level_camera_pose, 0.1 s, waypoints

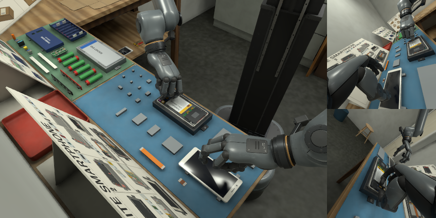R 5 569 575, -14 96 -22, 59 -10 -80, 6, tips 17 30 107, 25 61 109, 6 44 72, -13 41 64. L 134 530 312, -33 94 8, 91 34 -23, 60, tips 17 -8 124, 27 -84 125, 6 -85 124, -13 -41 67. Camera 604, 0 74 67, 100 1 0
R501642394486596478559490420006t500500500i500500500m500500500r500500500 L533633328467594508591534477060t500500500i500500500m500500500r500500500

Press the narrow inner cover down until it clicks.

R501642394486597478560490420004t500502500i500501500m500500501r500500502 L534633328467594507592534478060t500501500r500500499
